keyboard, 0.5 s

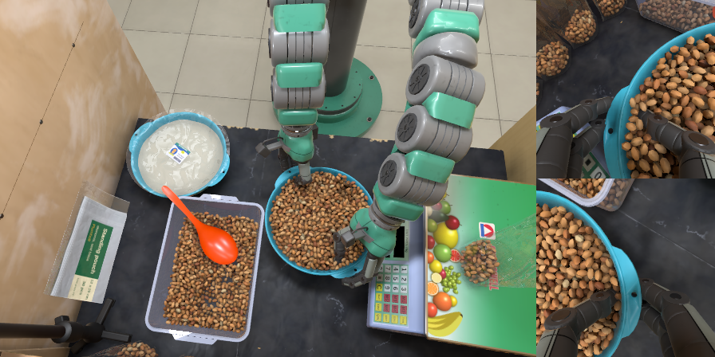R 27 755 324, -1 96 -28, -45 25 86, 0, tips 0 -13 145, 12 3 145, -12 0 145. L 121 753 123, -36 82 -45, -49 25 84, 18, tips 0 20 144, 12 -20 147, -12 -10 146. Camera 832, -4 92 39, 100 4 0

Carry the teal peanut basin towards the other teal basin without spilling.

R> a17 r32 w70 L> a16 r31 w69 l1 x15
